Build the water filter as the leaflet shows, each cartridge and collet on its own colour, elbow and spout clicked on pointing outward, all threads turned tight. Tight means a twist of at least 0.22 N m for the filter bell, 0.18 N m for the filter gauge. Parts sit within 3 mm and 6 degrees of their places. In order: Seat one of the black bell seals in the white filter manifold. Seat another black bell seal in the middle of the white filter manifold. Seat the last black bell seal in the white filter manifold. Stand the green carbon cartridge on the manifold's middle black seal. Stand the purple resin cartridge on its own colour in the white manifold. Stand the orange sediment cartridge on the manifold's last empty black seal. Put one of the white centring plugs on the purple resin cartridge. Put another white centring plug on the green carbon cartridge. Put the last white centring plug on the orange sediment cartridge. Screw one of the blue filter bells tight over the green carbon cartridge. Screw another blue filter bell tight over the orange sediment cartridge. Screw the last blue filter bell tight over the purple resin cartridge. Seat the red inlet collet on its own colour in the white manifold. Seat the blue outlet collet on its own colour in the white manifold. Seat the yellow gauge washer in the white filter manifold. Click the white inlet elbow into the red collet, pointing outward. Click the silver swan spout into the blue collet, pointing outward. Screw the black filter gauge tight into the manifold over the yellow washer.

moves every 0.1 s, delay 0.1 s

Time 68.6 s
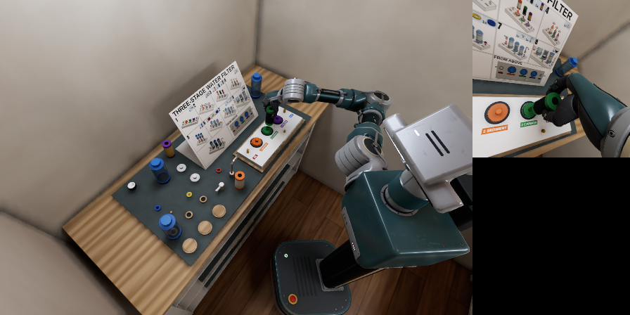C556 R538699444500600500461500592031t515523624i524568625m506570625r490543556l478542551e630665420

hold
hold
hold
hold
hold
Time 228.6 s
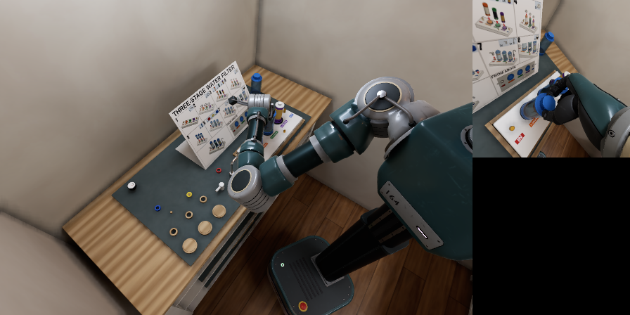C556 R524692427500600501530499595037t514522625i521569626m504579625r487562621l472563609e511641320

Rt502514497i500494498m500495500r501504500l500505500
Rt502511498i500494499m500497500
hold
R500505498499504500500t502510499i500492499m500499500l500499500
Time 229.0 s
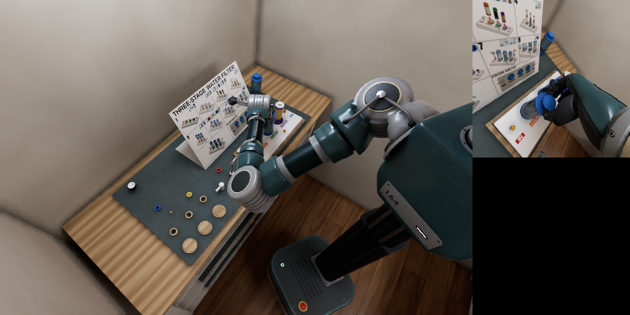C556 R524693426500600501530499595034t514524624i521571626m504575625r488566621l473569609e511641319

R500504498499512500500t502511498i500491498
R500504498498518500500t502512498
R500504499498521500500t503513498i499489498m500498500
R501504499499521500500t504514497
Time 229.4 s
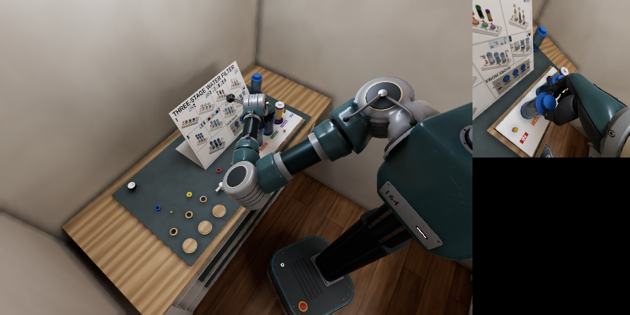C556 R524693426500600501546499589032t512525624i522570626m504574625r488566621l472569609e508637320

R501504498499521500500t505515497i499488498l500499500
R501504498499516500500t506517496i499487497m500498500r500499500l500498500
R501504499499509500500t505518495i499486496m500498499
Rt506519495i499485496m500498499
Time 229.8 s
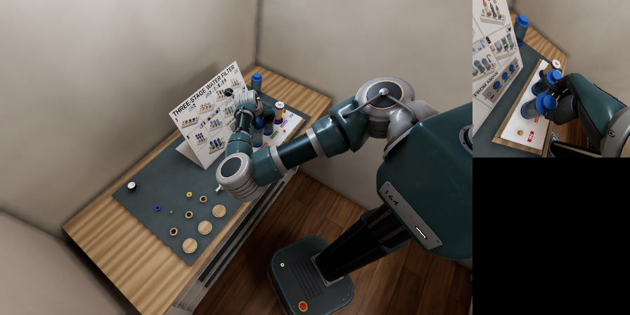C556 R524693426501600502566498575030t512526624i522570626m504572625r488566621l472567609e504633323

Rt506520494i498484496m500498499
Rt506521494i498483496
R501500500500500500500t506522494m500498500
Rt506523493i499482495
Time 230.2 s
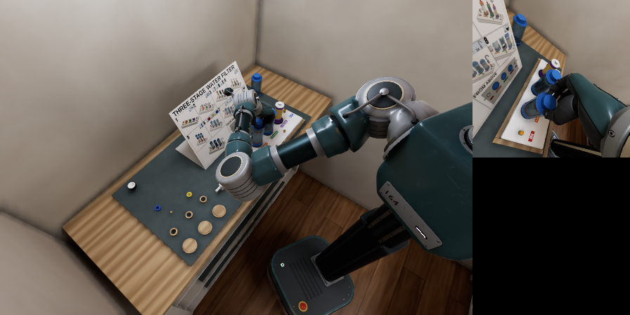C556 R524693426501600501567499574029t513526624i521570626m504570624r488565621l472567609e504633324

Rt506524493i499481495
Rt506525492m501497499
R502499499500500500500t506526491i499480494
Rt507528491i499479494
hold
Rt507529490i499478494m500496499
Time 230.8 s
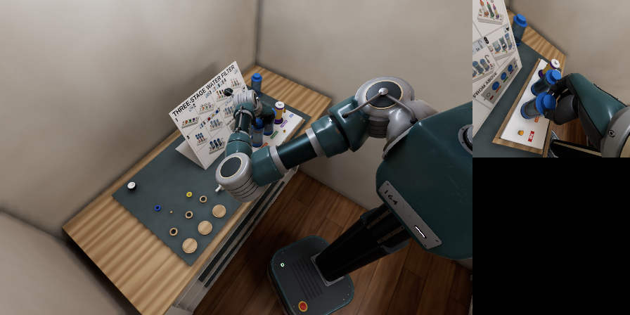C556 R524693426501600502567498575028t513527624i521570626m504570624r488565621l472567609e504633323

Rt506530489i499477493
Rt506531488
hold
Rt506533487i499475492m500495498
Rt507534486
R502501500t503518495i500487497m500497499
R501503500499500501500t500499500i500500501m500500501
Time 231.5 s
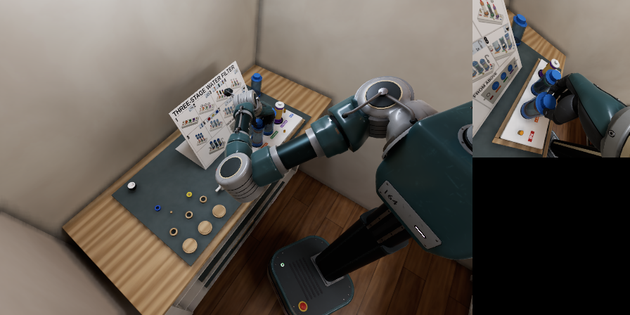C556 R524693426501600502567498575028t514527624i521571626m504570624r488565621l472567609e504633323

R501504500498500501500i500501500m500501500r500501500l500501500
Rt500499500i500502500m500502500r500502500l500502500
R501505499498490500500t500499500i500504500m500503500r500503500l500503500
R501505498499471501500t501499499i500505500m500504500r500504500l500504500
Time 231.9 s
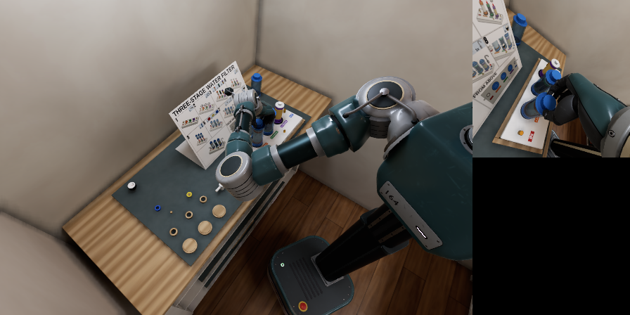C556 R524693426500600501566499575032t513524625i521570626m504571624r488566621l472568609e504632324

R501505498499456501500t501491500i500511500m500509501r500510500l500512500e522529486
R501504499499449500500t501490500i500511500m500507501r500510500e536545490
R501504500499446500500t501507500i501501500m500494501r500493500l500492500
R500504500500445501500t501515500i501501500m500488500l500490500
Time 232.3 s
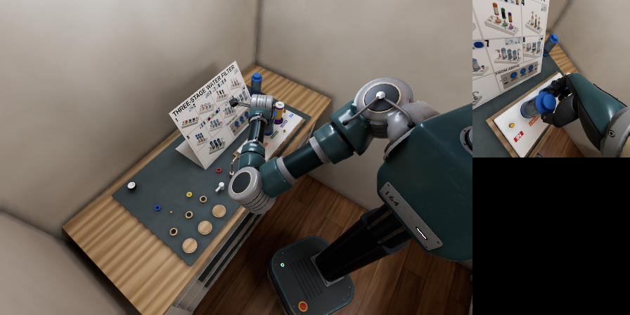C556 R524693426501600500515499599046t514516625i520575625m504579625r488576621l472579610e511642319

R500502500500454501500i501500500m500487500
R500502497499474501500t500507499i500500501m501498499r500501500l501501499
R500503498t501517495i500493499m501494497
Rt502533488i499484497m501490496
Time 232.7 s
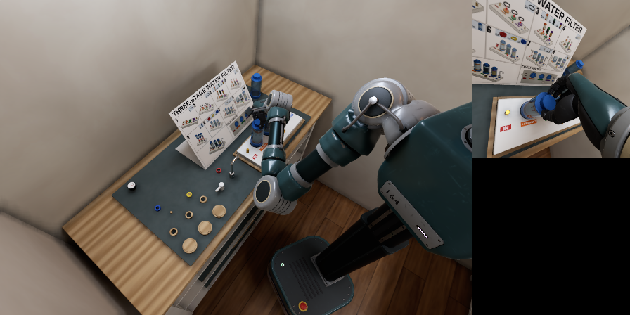C556 R524693426500600500466500594038t516522626i521575626m503576627r488566622l473569609e528659324

R499503498500499500500t504544481i499477494m501485495l500501500
hold
hold
R499503499499510500500
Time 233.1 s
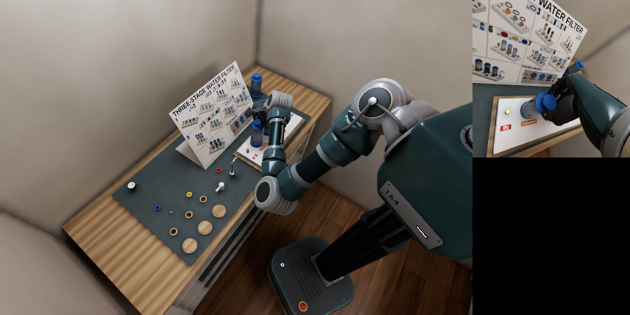C556 R524693426500600501465499594038t515523625i521575626m503576626r488568622l473570609e529659324

R499504499499520500500
R499504499499525500500
R499504499499526500500
R499504499499527500500
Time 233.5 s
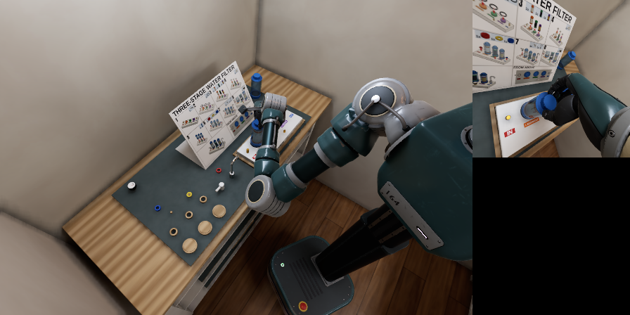C556 R524693426500600501494499600038t514522625i521575626m503576626r488568622l473570609e520651320

R499504499499527500500
R500504499499526500500
R500504499499526500500
R500504499499527500500
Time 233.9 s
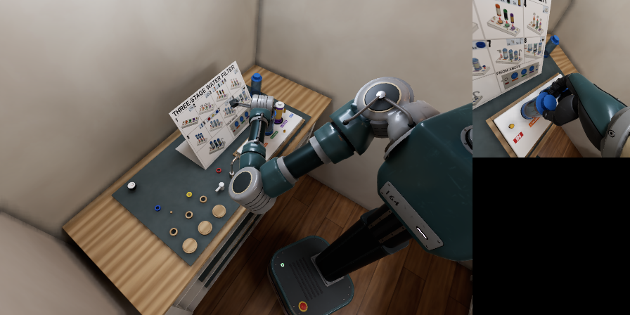C556 R524693426500600501526499597038t513523625i521575626m503576626r488568622l473570609e512642319

R500504499499527500500
R500504499499527500500
R500504499499525500500
R500504499499517500500
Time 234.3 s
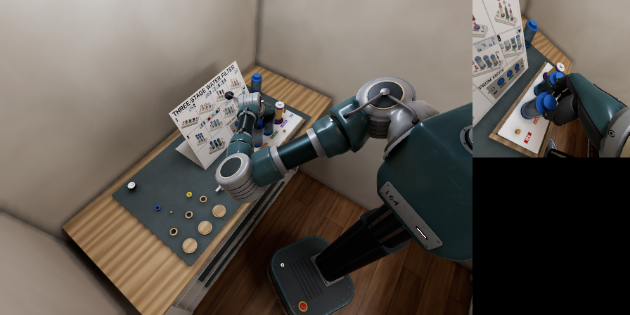C556 R524693426501600501559498581038t513523625i521575626m503576626r488568622l473570609e504632322

hold
hold
R501504499499500501500
hold
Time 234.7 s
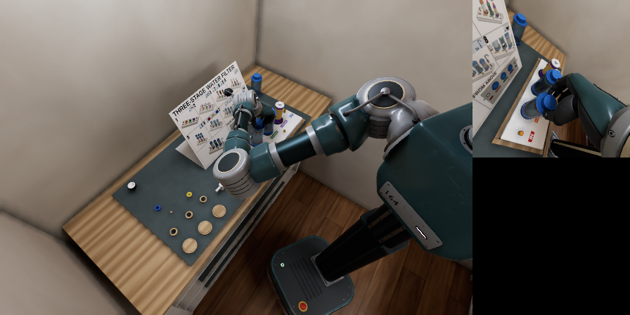C556 R524693426501600501567498574038t512523625i521575626m503577626r488568622l473570609e502630325

hold
R501500500500500500500
hold
hold
hold
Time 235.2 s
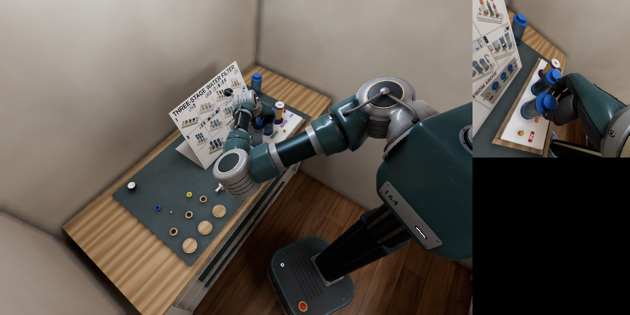C556 R524693426501600501567498574038t512523625i521575626m503577627r488568622l473570609e502630324

R502499499500500500500
hold
hold
hold
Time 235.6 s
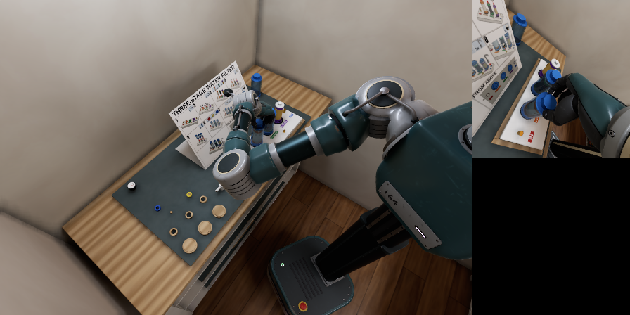C556 R524693426502600502567498575038t513523625i521575626m503577627r488568622l473570609e503630324

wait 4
R501502500499500501500
R501504500498501502500t505533488i499482496m501487496r500502500l500502500
Rt503513496i500493498m501495497r500506500l500506500
R500504500498497501500t502496500i500501500m501500499r500509500l500509500
R500504500498481501500t501493499i500503500m501501499
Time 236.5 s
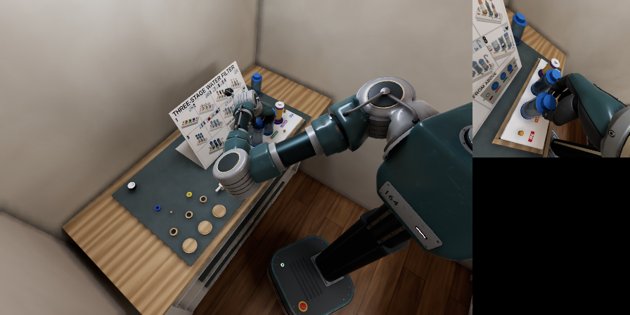C556 R524693426501600501567499574038t514522625i521575625m503576626r488572622l473574609e502630325

R500504499499463501500t502493500e513518488
R500503498500452501500t501493500i500504501m500502500e527536485
R501503498500447501500t501493500m500501500
R501503498500445500500i500502500
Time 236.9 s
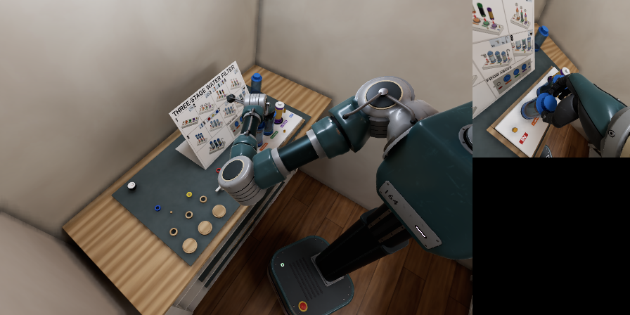C556 R524693427500600500533500594043t516519624i521577625m504577625r488578622l473579609e507636321

R502503498500443500500t499493501i501500500
R501502498500442501500t498493501i500499500
R502502498500442501500t497492501
R502503498500442501500
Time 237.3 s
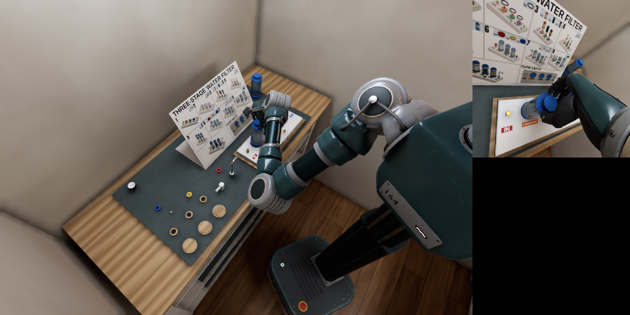C556 R523693427501600500460501591045t517518624i521579626m504578625r488578622l473579609e527659325

R503503498500442501500t496493501e548527548
R503503498500442501500t496493501
R503503499500443502500t496492501
R503503499500443502500
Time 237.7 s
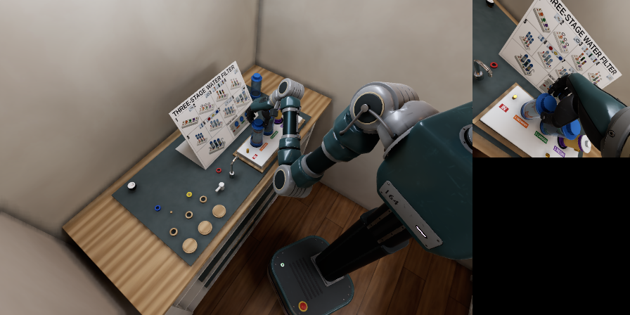C556 R523693426501600500407501536045t516517624i521578626m504578625r488578622l473579609e547670343

R503502500500442502500e556500559
R503502500500442501500e570492565
R504503500500443501500t497494500i500498500m500499500r500499500l500499500e572480571
R503502499499443501500t500498499i500493499m500494500r500494500l500493500e558467572
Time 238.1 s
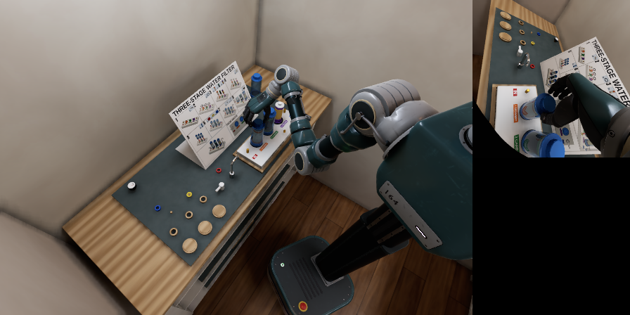C556 R523693426501600501408501460050t514513625i521578626m504578625r488578622l473579609e568671366

R502500498499443501500t502499499i500498499m500488500r500488500l500488500e543455573
R503501498499457500500t502501500m500497500r500494500l500495500e526459557
R504501499499478500500t502508500i500496500m500500499r500499500l500501500e514474532
Ri500496500r500503500e506489511
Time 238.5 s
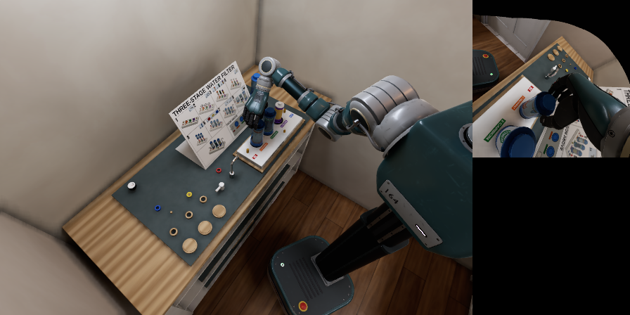C556 R523694426500600501458501409051t514510624i520578625m504574626r488569622l473570609e586656393

R503501499l500502500
Rt500506499i500492499m500495499
Rm500494499r500497500l500497500
Rl500496500
R502501500500503500500
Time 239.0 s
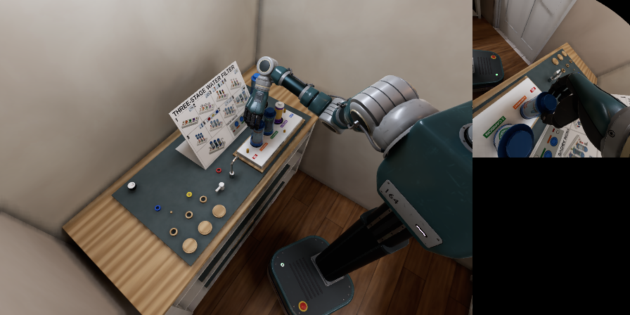C556 R523694426500600500462500407045t515516624i520577625m503576625r488570622l472573609e587654395

R502501500500515499500m501494499r500498500e515497500
R502501499500528499500t501506499m501495499e528496497
R503501499500535499500t501507499i500494499
R503501499500537500500t501507500m500495499
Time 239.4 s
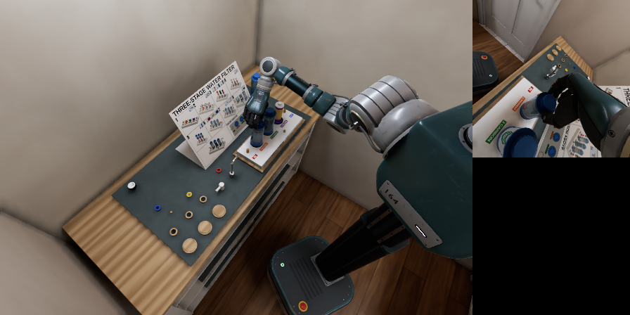C556 R523693426500600500441500419041t514519624i521574625m504575626r488568622l472570609e595654393

R502501499500537500500t501507500i500493500m500494499
R502501499500537500500t502507499i500493499
R502501500500537500500t502506499
R502502500500537499500t502501500i500496499m500495499
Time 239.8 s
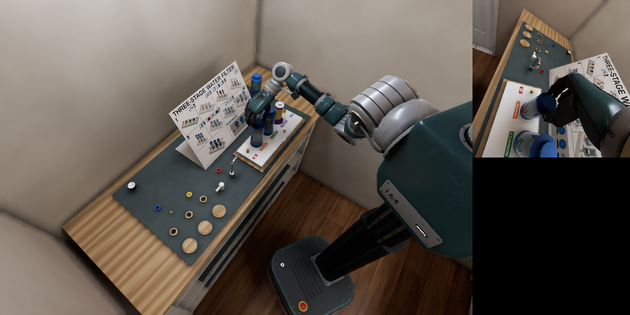C556 R523693426500600500413500451038t514521624i521573626m504575626r488567622l472570609e600658384

R502502500500537499500
R502502499500537499500
R502502499500537500500e495517465
R502502499500537500500
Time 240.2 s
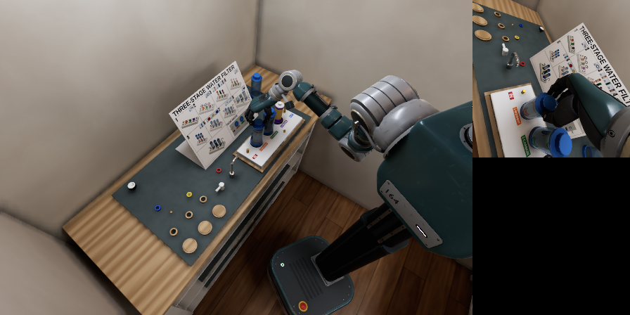C556 R523693426500600500400500499038t515521624i521573625m504575626r488567622l472570609e603664372

R502502499500537500500
R502502498499537499500e479515465
R502502498499537499500
R501502498499537499500
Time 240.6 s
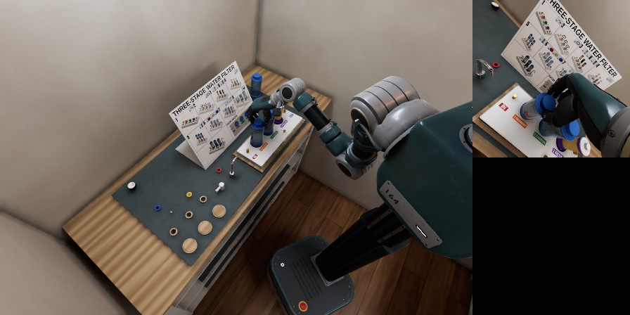C556 R523693426499600500412499547038t515521624i521573625m504575626r488567622l472570609e598671358

R502503498500537499500
R502503497500537499500e479505480
R501503497499537499500e487502492
R501503498499537499500e484502495
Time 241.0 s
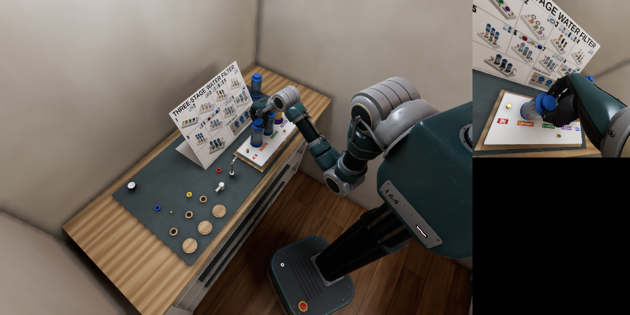C556 R523693426499600500445499584038t515520624i521572625m504574626r488567622l472570609e587674347

R501503498499537499500e479503497
R501503497499537499500
R501503497499537499500
R500503497499537499500e458499491
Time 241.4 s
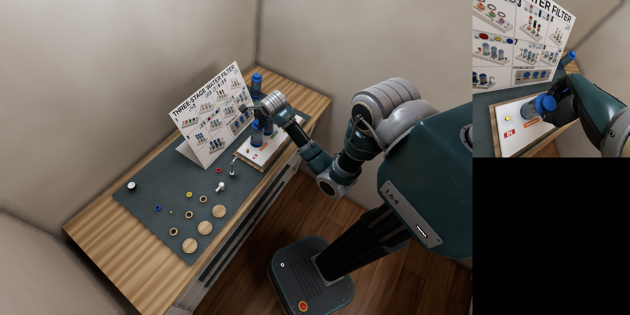C556 R524693427500600501492499600038t515520624i521572625m504574626r488567622l472570609e580675345

R500503497499537499500
R500503498499536499500
R500503497499536500500e451492495
R500503497499534500500
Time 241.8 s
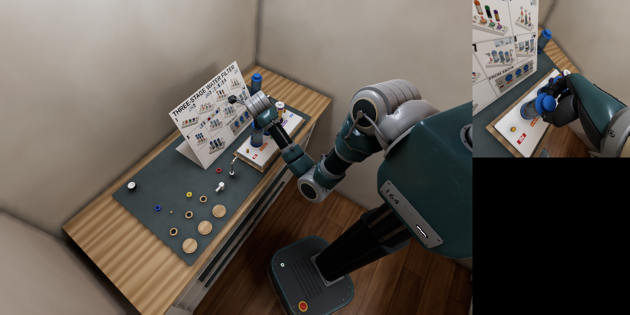C556 R524693427500600501541499591038t515520624i521572625m504574626r488567622l472570609e563674342

R500502497499522500500
hold
hold
R501499499500500500500
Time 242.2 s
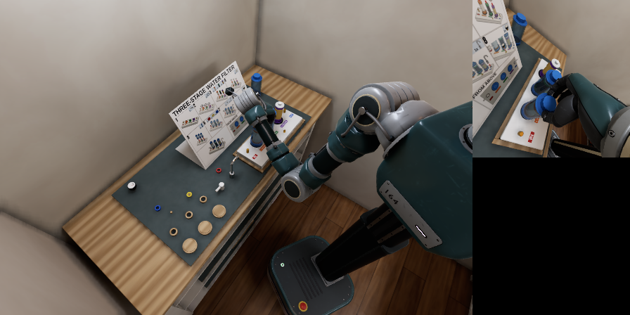C556 R524693427500600501567499574038t515520624i521572625m504574626r488567622l472570609e552672341

hold
Rt500503500
Rt500504500i500498500
R501499499t500505499i500497500
Rt500506499m501496499
Rt500503499
Ri500498499
Rt500501500i500499500m500497499
R500501499t500501500i500502500m500498499r500502500l500501500
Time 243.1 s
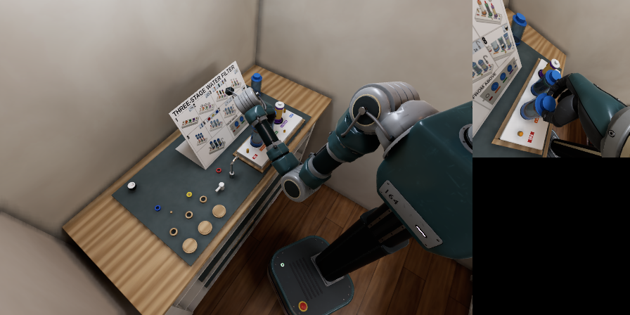C556 R524693426500600501567499575035t515521624i521569625m504574626r488567622l472570609e552672341

R499503498499501500500t500498500i500505500m500501499r500506500l500505500
Rt500496500i500507500m500503499r500509500l500509500
R500503498499499500500i500507501m500503500r500508500l500509500
R501503499499484500500i500507501m500502500
R502503499499463501500i500507501l500502500
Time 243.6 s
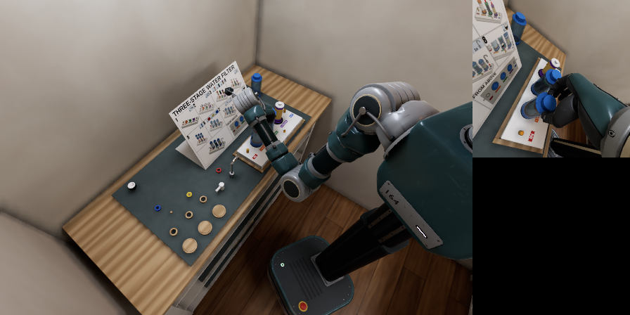C556 R523693426500600501567499574042t515518624i521572624m504577625r488575622l472578609e551672341

R502503500500448501500i500508501e558511500
R503503500500444501500i501508501
R502503501500443500500i501509501
R501501500500443501500i501503500e567496526
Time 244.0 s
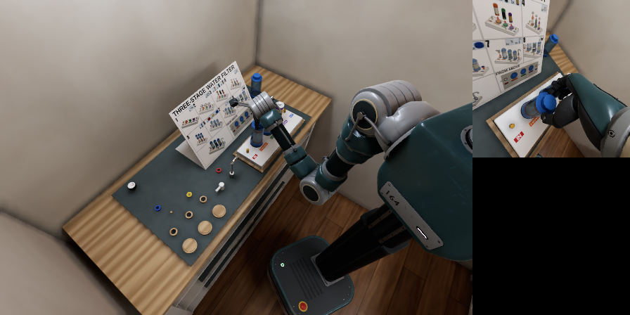C556 R524693426500600500514500599046t515516624i521578625m504578625r488577622l472580609e570675341

R501499499500443501500i500501500
R502499499500443501500t499508500i500496500m500498500r500497500l500496500
R502499500500442501500i500496500
R502499500500443501500i500496500
